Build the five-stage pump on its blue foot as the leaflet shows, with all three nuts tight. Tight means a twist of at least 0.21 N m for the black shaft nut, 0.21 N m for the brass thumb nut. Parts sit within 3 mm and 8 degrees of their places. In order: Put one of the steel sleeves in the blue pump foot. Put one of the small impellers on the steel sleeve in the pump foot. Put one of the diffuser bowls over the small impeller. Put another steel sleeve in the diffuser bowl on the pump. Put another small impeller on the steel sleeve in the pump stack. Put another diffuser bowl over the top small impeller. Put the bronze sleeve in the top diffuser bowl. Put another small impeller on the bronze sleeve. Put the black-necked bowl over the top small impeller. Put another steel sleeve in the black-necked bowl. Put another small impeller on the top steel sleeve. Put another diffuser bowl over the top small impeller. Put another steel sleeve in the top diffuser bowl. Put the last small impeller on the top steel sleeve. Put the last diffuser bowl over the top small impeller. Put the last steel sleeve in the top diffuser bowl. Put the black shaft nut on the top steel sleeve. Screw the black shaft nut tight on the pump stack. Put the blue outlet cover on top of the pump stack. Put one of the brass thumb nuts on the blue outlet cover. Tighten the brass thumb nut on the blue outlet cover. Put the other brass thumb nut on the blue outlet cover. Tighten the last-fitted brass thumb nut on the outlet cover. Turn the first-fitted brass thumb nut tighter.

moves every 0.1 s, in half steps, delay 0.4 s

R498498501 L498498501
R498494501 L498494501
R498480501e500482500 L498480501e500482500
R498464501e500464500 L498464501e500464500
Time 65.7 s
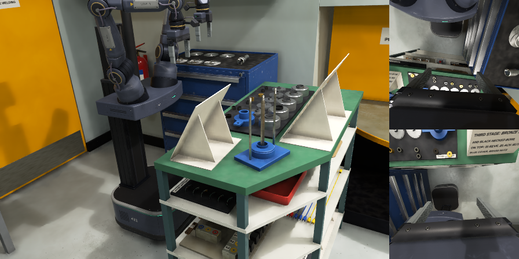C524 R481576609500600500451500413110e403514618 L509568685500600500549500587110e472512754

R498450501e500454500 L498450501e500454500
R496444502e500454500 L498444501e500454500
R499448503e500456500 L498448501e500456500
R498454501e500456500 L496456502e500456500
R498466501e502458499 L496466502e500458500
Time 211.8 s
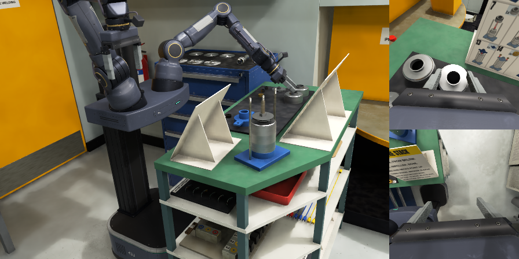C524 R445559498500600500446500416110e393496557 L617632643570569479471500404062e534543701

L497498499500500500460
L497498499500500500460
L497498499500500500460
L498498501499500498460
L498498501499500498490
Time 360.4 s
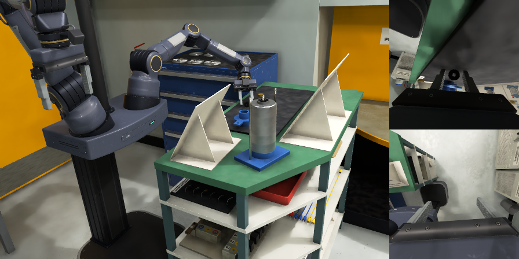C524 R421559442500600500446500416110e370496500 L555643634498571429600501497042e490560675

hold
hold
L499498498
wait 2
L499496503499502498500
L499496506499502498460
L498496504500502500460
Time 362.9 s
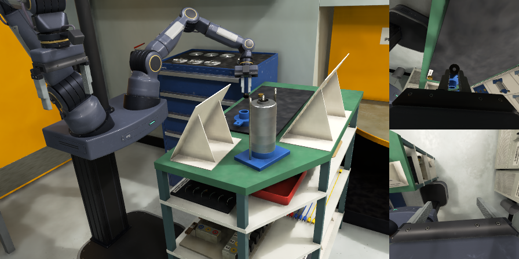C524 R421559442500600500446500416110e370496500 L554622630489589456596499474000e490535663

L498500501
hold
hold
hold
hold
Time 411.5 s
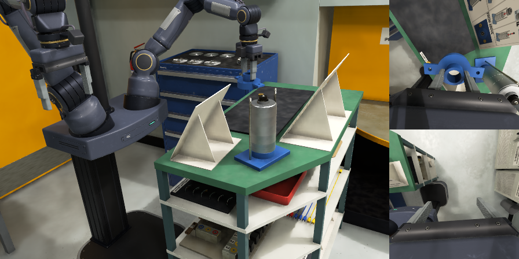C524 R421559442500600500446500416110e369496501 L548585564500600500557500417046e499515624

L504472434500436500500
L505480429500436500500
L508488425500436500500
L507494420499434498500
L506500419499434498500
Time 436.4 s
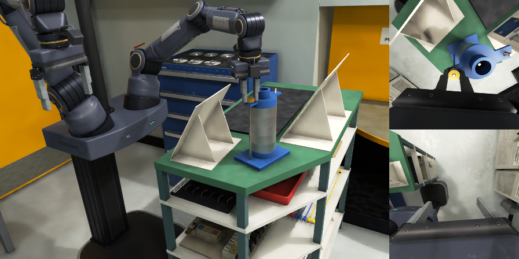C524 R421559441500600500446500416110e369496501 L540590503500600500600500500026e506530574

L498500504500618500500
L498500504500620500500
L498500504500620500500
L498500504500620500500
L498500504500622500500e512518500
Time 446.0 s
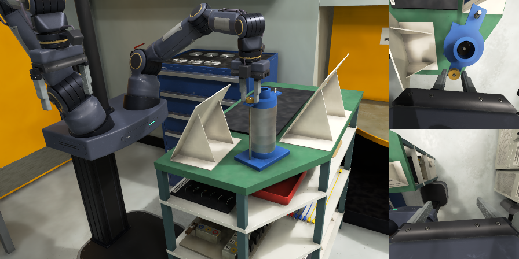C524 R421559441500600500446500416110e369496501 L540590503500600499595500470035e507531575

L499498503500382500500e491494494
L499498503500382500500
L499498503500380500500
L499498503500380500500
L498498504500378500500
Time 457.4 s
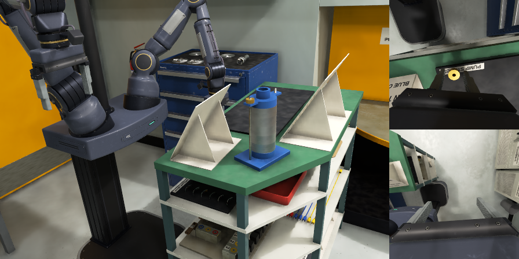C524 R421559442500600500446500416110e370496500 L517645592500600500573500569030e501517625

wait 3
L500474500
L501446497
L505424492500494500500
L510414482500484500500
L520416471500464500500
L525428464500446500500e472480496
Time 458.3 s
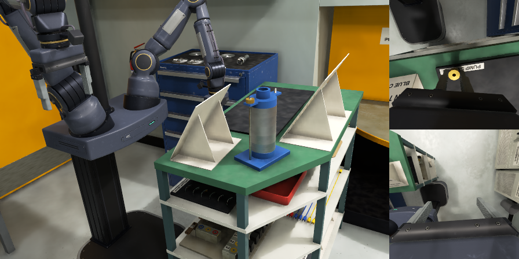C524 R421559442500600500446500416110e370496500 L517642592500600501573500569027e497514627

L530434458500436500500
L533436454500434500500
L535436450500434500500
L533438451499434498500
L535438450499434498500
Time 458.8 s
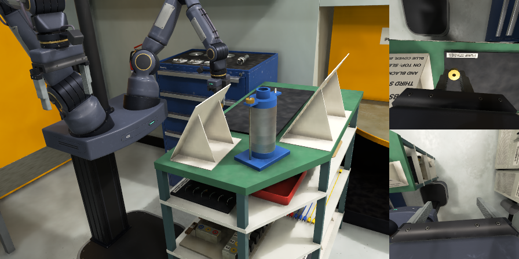C524 R421559441500600500446500416110e370496500 L522620584500600501544499590027e486506627

L533438451498436501500
L533438451498436501500
L535436450500434500500
L536436452501434497500
L536438452499434498500
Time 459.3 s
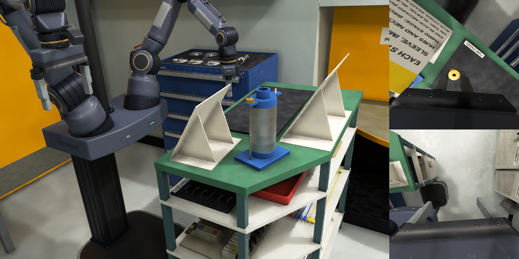C524 R421559441500600500446500416110e370496500 L532604571500600500486500599027e487505621

L535442450499434498500
L537448449500434500500
L538456444500434500500e530518453
L540466443500434500500
L541476441500436500500
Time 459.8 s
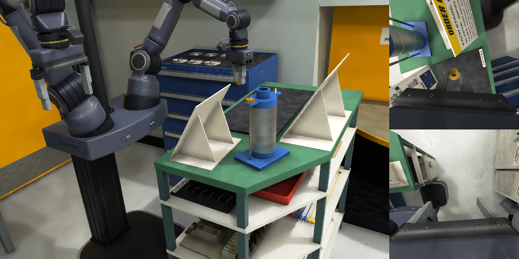C524 R421559441500600500446500416110e369496501 L540589559500600500437500578027e490506612

L544484438499434498500
L546496434499434498500
L546502434499436498500
L545506439502440499500
L537506449502450499500
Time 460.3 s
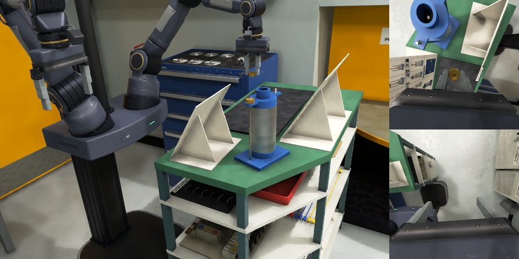C524 R421559441500600500446500416110e369496501 L551580544499600500405499530027e497512597

L524506466499466498500
L514502482499480498500
L505498492499492498500
hold
L499498503
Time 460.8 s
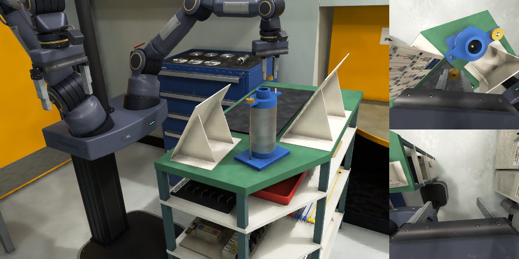C524 R421559441500600500446500416110e369496501 L562581528499600501403500477027e504523580

hold
hold
hold
hold
hold
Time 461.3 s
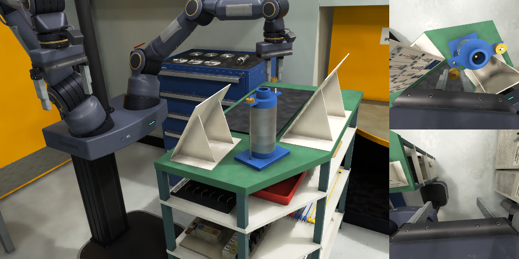C524 R421559441500600500446500416110e369496501 L563581527500600500404500474027e504525578

L501510490
L505520481
L506526482
L502524492
L500522500
L499520503498506501500
L499512503498546501500
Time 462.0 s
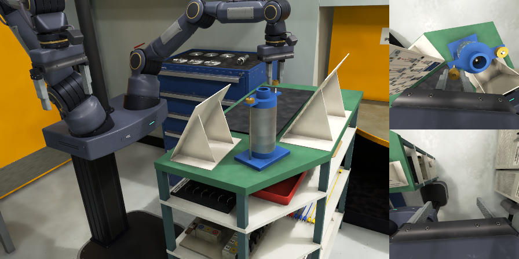C524 R421559441500600500446500416110e369496501 L564585523500600500404500474027e505528575

L497504502500590500500
L498500504500614500500e512510511
L498500504500620500500
L498500504500622500500
L498500504500620500500
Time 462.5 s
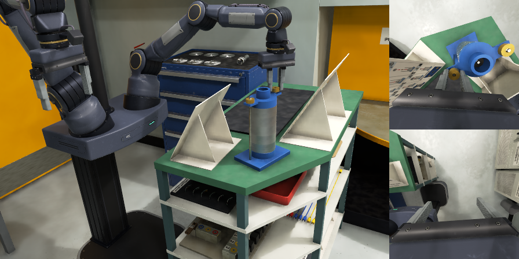C524 R421559441500600500446500416110e369496501 L564589523500600500400500505027e506529576

L498500504500618500500
L498500504500618500500
L498500504500618500500
L498500504500618500500
L498500504500618500500e512512509
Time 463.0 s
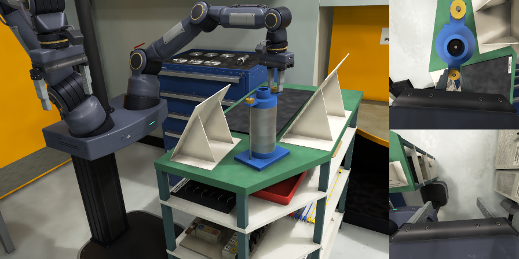C524 R421559441500600500446500416110e369496501 L564589523500600500457500590027e509530579

L499500506500622500500
L499500506500620500500
L499500506500618500500
L499500506500620500500
L499500506500620500500
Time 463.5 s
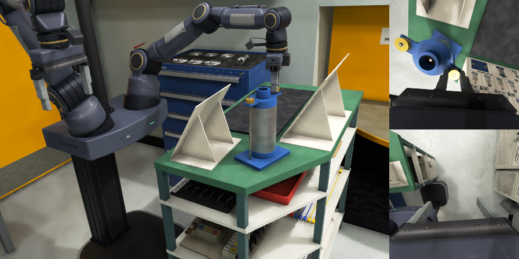C524 R421559441500600500446500416110e369496501 L564589523500600500566500575027e511532581

L499500506500620500500
L499500506502620499500
L500500504502618499500e511518503
L500500504502620499500
L500500504500618500500
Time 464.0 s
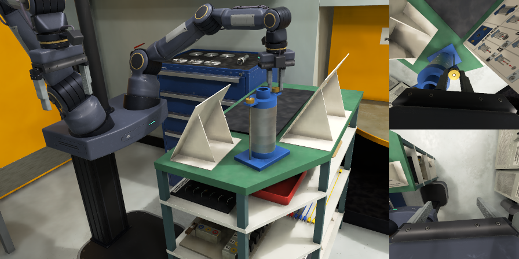C524 R421559441500600500446500416110e369496501 L564589523500600499598500478027e512534583

L500500504500620500500
L499500503500620500500
L499500503500618500500
L499500503500618500500
L499500503500610500500
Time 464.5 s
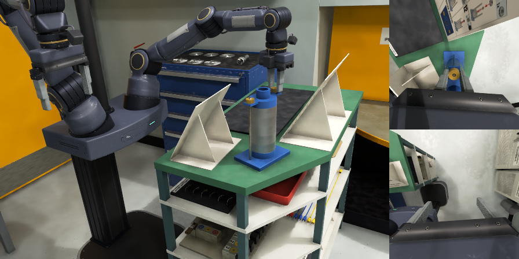C524 R421559441500600500446500416110e369496501 L564589523500600500528500404027e514536584

L499500503500574500500
L499500503500530500500
hold
hold
L499500503500496500510
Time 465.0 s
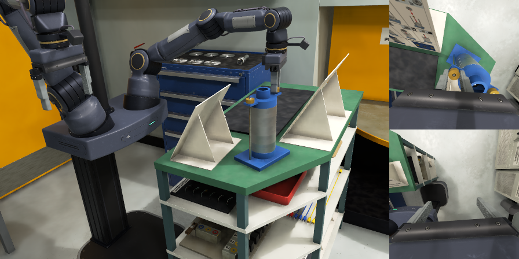C524 R421559441500600500446500416110e369496501 L564589523500600500446499416027e515538584

L499500503500486500508
L499500503500448500500e501502502
L498500504500406500500
L498500504500384500500
L497498502500382500500
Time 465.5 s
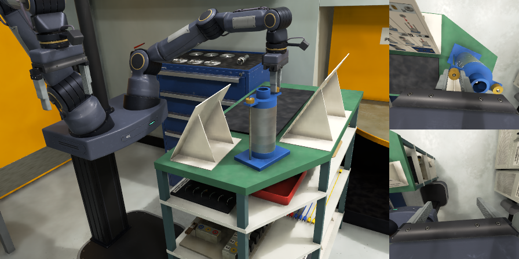C524 R421559441500600500446500416110e369496501 L564589523500600500449499414027e515538584

L498496501500382500500
L498498501500382500500e496498493
L498498501500382500500
L497500502500382500500
L498498504500382500500
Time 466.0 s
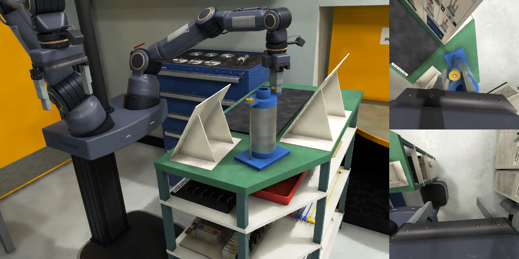C524 R421559441500600500446500416110e369496501 L564589523500600500540500408035e514536584

L498498504500380500500
L498498501500382500500
L498498501500382500500e497500492
L499498503500382500500
L499498503500382500500
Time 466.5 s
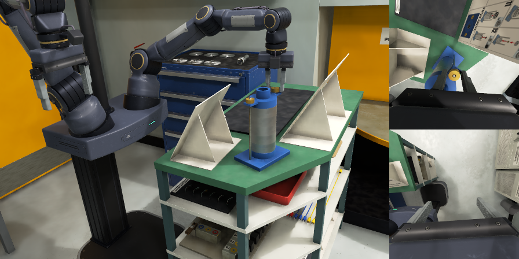C524 R421559441500600500446500416110e369496501 L564589524500600500600500490035e512534583

L498498501500382500500
L497498502500384500500
L498498504500382500500
L497498502500382500500
L498500501500380500500
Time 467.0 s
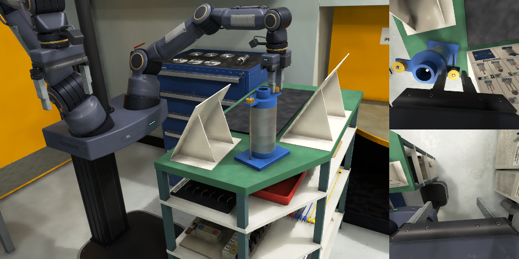C524 R421559441500600500446500416110e369496501 L564589523500600500557500582035e511532581

L499500503500382500500e497500495
L499500503499382498500
L498498501499382498500
L498498501500382500500
L499498503500384500500
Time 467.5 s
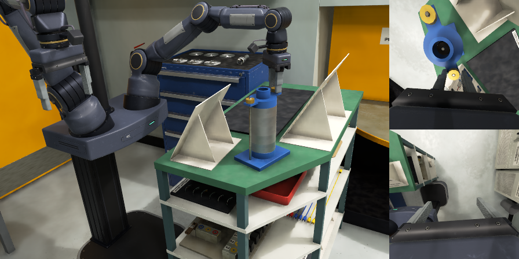C524 R421559441500600500446500416110e369496501 L564589523499600501456499590035e509531579

L498498504500380500500
L497498502499382498500
L498498501499384498500e497498495
L498498501500388500465
L499498503500424500500
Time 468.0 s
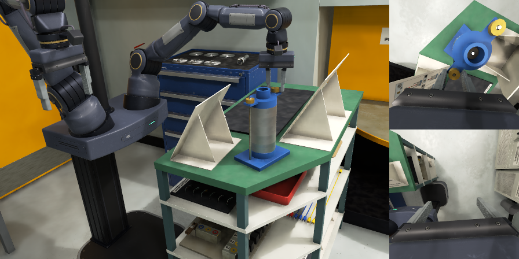C524 R421559441500600500446500416110e369496501 L564589523499600500400499505035e507529576

L499500503500476500500
L499498503500540500500
L498500504500588500500
L498500504500616500500
L498500504500620500500
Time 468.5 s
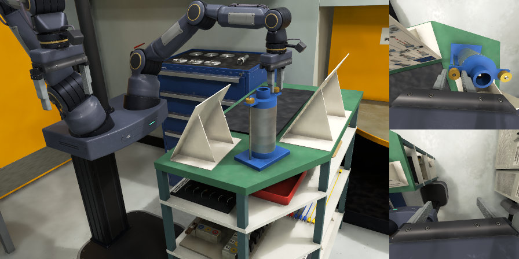C524 R421559441500600500446500416110e369496501 L564589523500600500421500439027e505528575

L498500504500622500500
L498500504500620500500
L498500504500618500500
L498500504500620500500e514514508
L498500504500618500500
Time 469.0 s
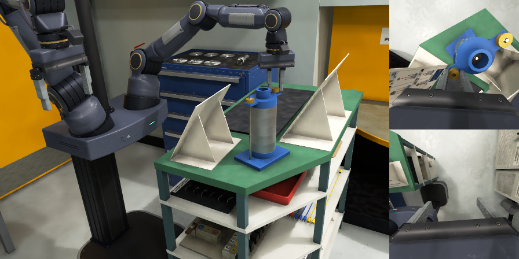C524 R421559441500600500446500416110e369496501 L564589523500600500403500525027e507529577

L498500504500622500500
L498500504500620500500
L498500504501620502500
L498500504501620502500
L498500504500620500500
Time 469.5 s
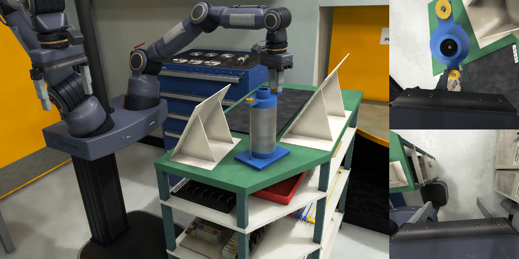C524 R421559441500600500446500416110e369496501 L564589523500600500475500597027e509531580

L498500504500620500500
L498500504500622500500e511512507
L498500504500618500500
L498500504500622500500
L498500504502618499500
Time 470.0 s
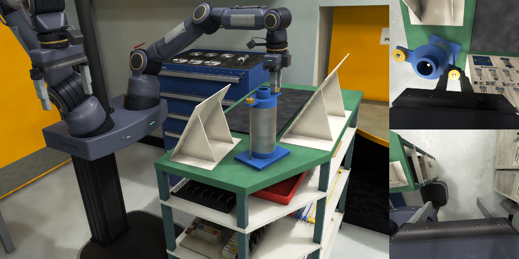C524 R421559441500600500446500416110e369496501 L564589523500600500573500568027e511533581

L499500506500620500500
L499500506500620500500
L499500506500620500500e510514505
L498500504500622500500
L498500504500618500500
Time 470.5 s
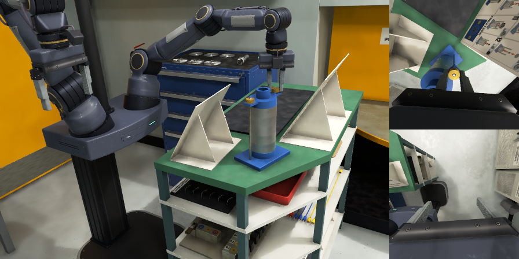C524 R421559441500600500446500416110e369496501 L564590523500600500595500468027e513535583

L498500504500620500500
L499500503500622500500
L499500503500618500500
L499500503500610500500
L499500503500574500500e507512503
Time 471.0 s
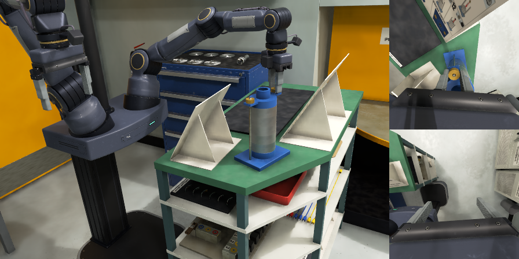C524 R421559441500600500446500416110e369496501 L564590523500600500517500402027e514537584

hold
L499500503500506500500
hold
hold
L499500503500496500510
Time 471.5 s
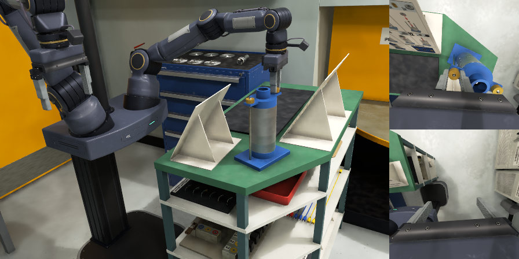C524 R421559441500600500446500416110e369496501 L564590523500600500446500416027e516539585

L499500503500486500508
L499500503499448498500
L499500503499408498500
L498498504500388500500
L497496502500382500500
L498496501500382500500
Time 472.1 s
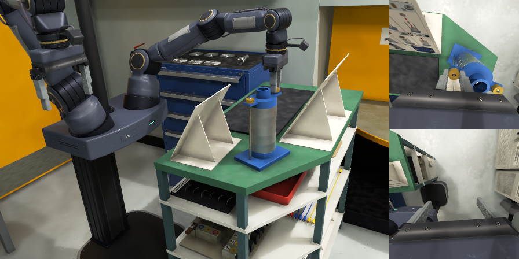C524 R421559441500600500446500416110e369496501 L564590523500600500453500412027e515538585

L498498501500380500500e496498493
L499498503500384500500
L498500504500382500500
L497498502500382500500
L497498502500380500500
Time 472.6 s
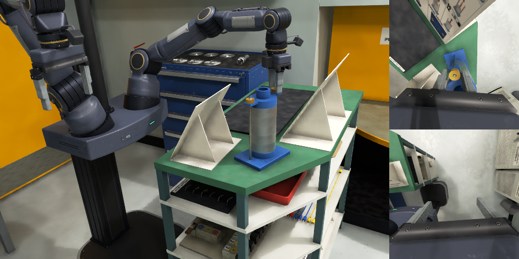C524 R421559441500600500446500416110e369496501 L564590523500600500549500413035e514536583

L498498501499382498500
L499498503499380498500e500500496
L499498503500382500500
L499500503500380500500
L498498501500382500500
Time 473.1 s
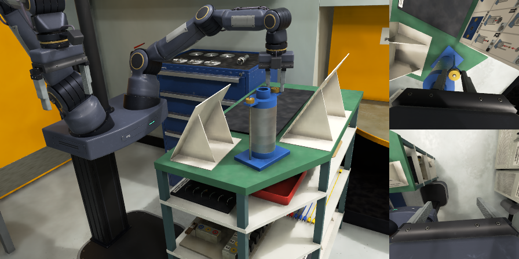C524 R421559441500600500446500416110e369496501 L564590523500600500599500511035e512533582

L497498502500380500500
L498498504500380500500
L499498503500380500500
L498498501499380498500
L498500501499382498500
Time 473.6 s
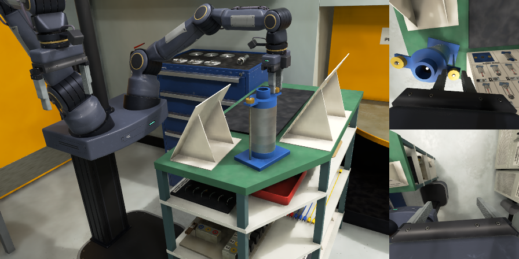C524 R421559441500600500446500416110e369496501 L564590523500600501549499587035e511532580

L497498502499382498500
L497498502498384501500
L499498503498384501500e498500497
L499498503500380500500
L499500503500384500500
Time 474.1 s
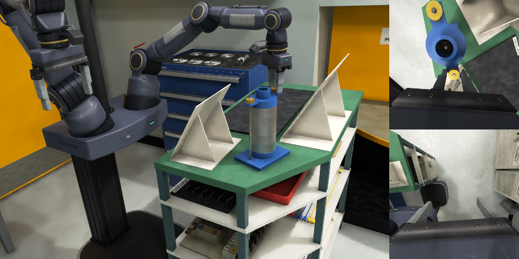C524 R421559441500600500446500416110e369496501 L564590523500600500439500579035e508530578

L498498501500384500500
L498498501500382500500
L498498501500390500465
L499500503499424498500
L498498504499474498500
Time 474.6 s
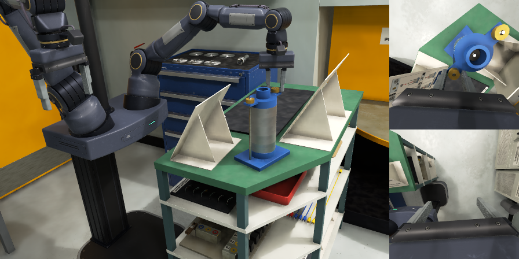C524 R421559441500600500446500416110e369496501 L564590523499600500400499496035e506529576

L498498504500538500500
L498498501500588500500
L499500503500612500500e515514509
L499500503500618500500
L498500504500620500500
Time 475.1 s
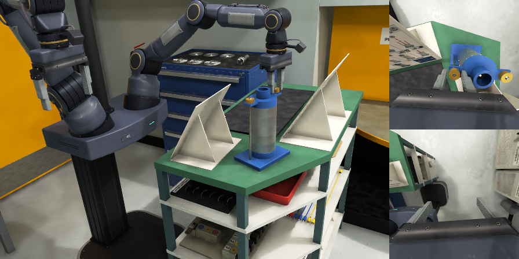C524 R421559441500600500446500416110e369496501 L564590523500600499420500440035e505528576

L498500504500622500500
L498500504500620500500
L498498504500618500500
L498500504500620500500
L498500504500620500500
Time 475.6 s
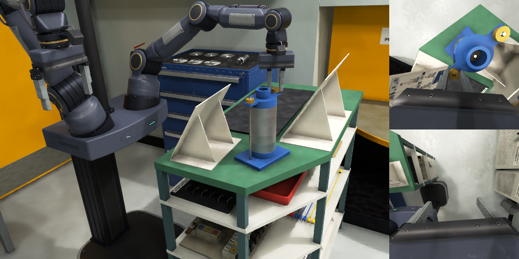C524 R421559441500600500446500416110e369496501 L564590523500600500407500537026e508530578

L498500504500620500500e511512507
L498500504500618500500
L498500504500620500500
L498500504500618500500
L498500504500620500500
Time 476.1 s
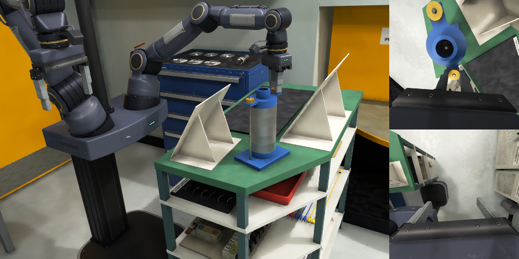C524 R421559441500600500446500416110e369496501 L564590523500600500487500599026e510531580

L498500504500620500500
L498500504500620500500e511512507
L499500506500620500500
L499500506500618500500
L499500506500620500500
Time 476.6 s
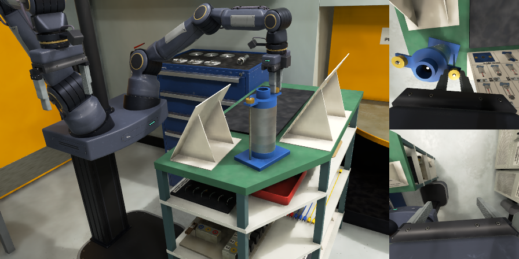C524 R421559441500600500446500416110e369496501 L564590523500600500580500559026e511533581

L499500506500622500500
L499500506500622500500
L499500506500618500500e509514504
L499500506500620500500
L500500504500620500500
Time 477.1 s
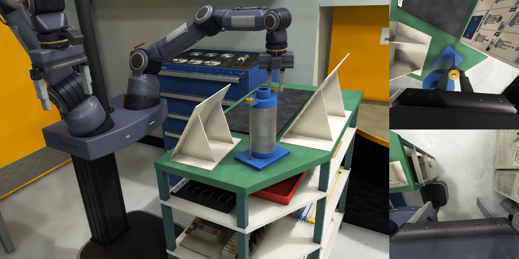C524 R421559441500600500446500416110e369496501 L564590523500600500590500457026e513535583

L499500503500618500500
L499500503500620500500
L499500503500614500500
L499500503500572500500e507512503
L499500503500528500500
